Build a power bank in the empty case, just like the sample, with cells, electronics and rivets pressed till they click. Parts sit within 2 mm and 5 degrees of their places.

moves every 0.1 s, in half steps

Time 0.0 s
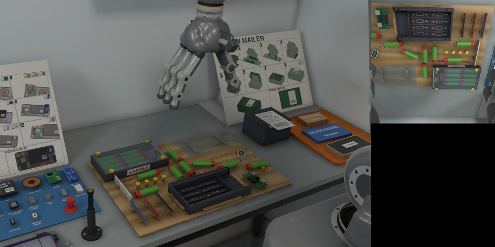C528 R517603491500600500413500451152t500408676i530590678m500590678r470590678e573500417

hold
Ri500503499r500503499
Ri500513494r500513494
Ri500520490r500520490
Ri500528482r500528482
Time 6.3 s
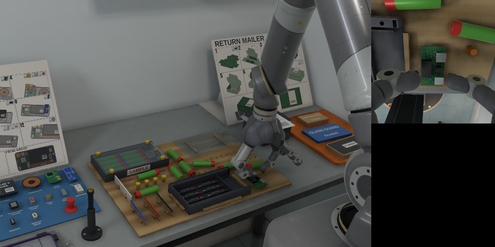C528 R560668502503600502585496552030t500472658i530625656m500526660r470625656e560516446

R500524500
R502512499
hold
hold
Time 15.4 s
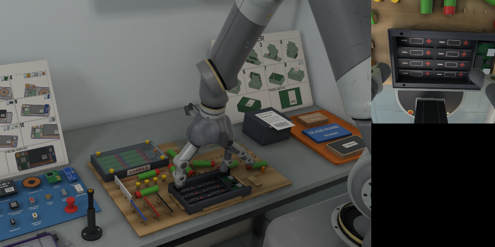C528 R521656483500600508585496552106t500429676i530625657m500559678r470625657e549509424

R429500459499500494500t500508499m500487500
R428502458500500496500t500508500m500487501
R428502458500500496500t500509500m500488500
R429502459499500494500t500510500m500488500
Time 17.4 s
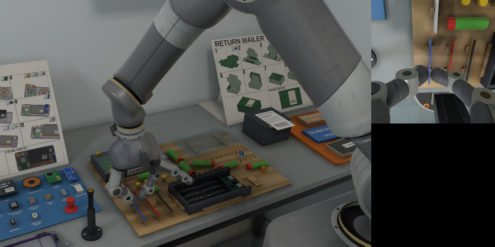C528 R483660461510599507585488551000t500484673i530619662m500505673r470623658e526520409

R502512499t500500501m500501501r500500501
R502524499t500497502i500505496m500512504r500502498
R502530499499498498500t500498501i500505496
R500530500i500504496
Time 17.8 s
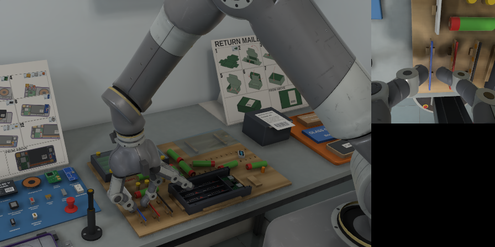C528 R483665460511599506584487552010t500481675i530623659m500515677r470624657e523522410

R500524500t500499501i500502498
R500516500i500502498
R500506500i500504496
hold
hold
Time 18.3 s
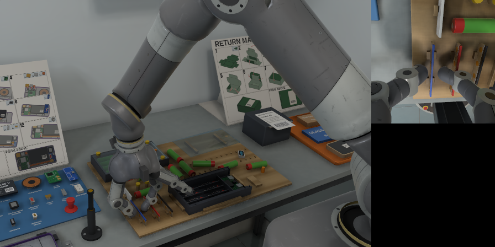C528 R483668460511599506584488552013t500481676i530622659m500517678r470625657e521525411

Rt500505500i500503497m500496500
hold
Rt500505500m500496500
Rt500505500i500503497m500496500
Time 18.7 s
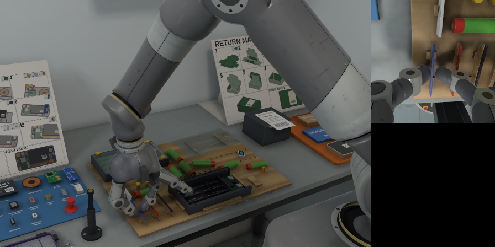C528 R483668460511599506584488552004t500485676i530621660m500513678r470625657e521525411

Rt500505500m500496500
Rt500505500m500496500
Rt500501500m500499500
Rt500502499i500503497m500496498r500499501
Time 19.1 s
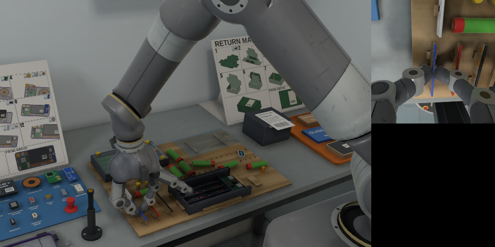C528 R483668460511599506584488552000t500488676i530621661m500511678r470625657e521524411

Rt500505497i500499500m500491496r500494505
Rt500506497i500495504m500490495r500493506
R502492499t500507497i500493505m500490496r500493506
R503476501i500495504r500492506
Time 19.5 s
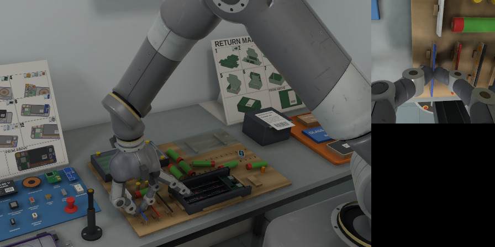C528 R483668460511599506584488552000t500488676i530613667m500510677r470619662e522524410

R521466513i500497502r500492506
R553464532497500499500i500499500r500492506
R580470549496502497500i500499501r500492505
R592478558496502497500i500496502r500492505
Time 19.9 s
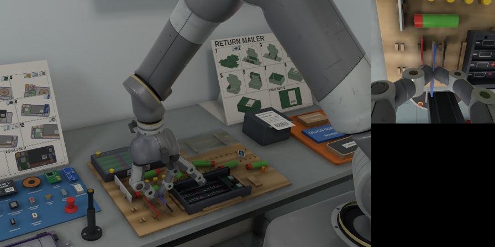C528 R494660467511599505585488552000t500489675i530609670m500510677r470610669e529518413

R598486560495500496500i500494503r500493504
R600492561495500496500i500496502r500493504
R591498557496500497500i500495503r500494503
R577502548496500497500i500494503
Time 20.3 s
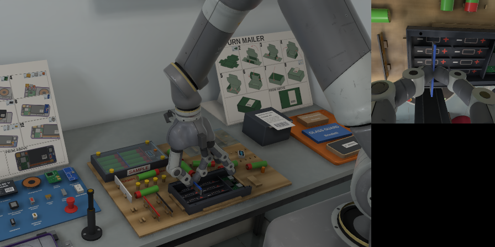C528 R517659481513599501584488552000t500489675i530603673m500510677r470600674e537515422

R555504533i500495503r500496502
R533508518
R517508509499500498500i500498501r500497501
R505506504
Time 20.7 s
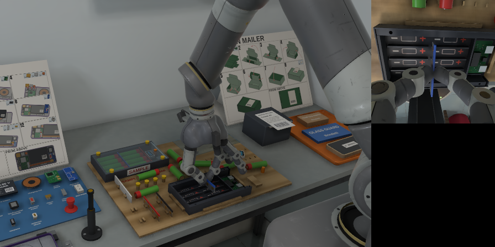C528 R524660485514599500584488553000t500489675i530598676m500510677r470596676e539516426

R498504501i500500499r500498501
R499502498502500499500i500499500
hold
Ri500497501r500499500
hold
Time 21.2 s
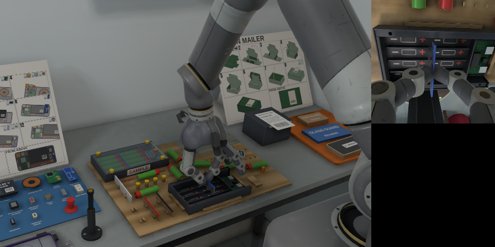C528 R524661485515599501584487553000t500489675i530595676m500510677r470595676e539516426

R500502500
R497510499501500502500
R497512499
R497506502501500502500
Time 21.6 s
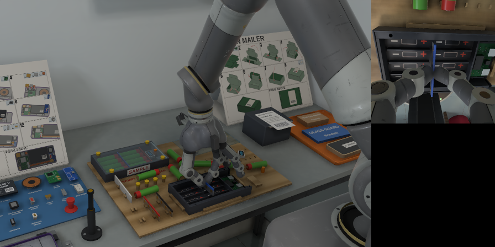C528 R523662485514599501584488552000t500489675i530594676m500510677r470595676e538517427

R497502504502500503500
R500504500505500504500
R503510496507500505500
R503514496507500505500
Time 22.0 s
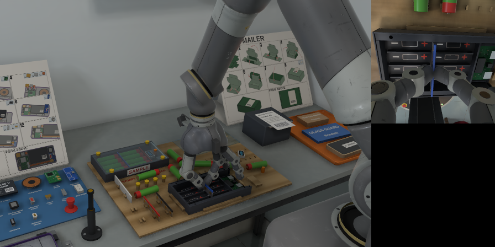C528 R523664485511599505585488552000t500489675i530594676m500510677r470595676e539516427

R503514496506500503500
R502508499
R500504500
R500504500
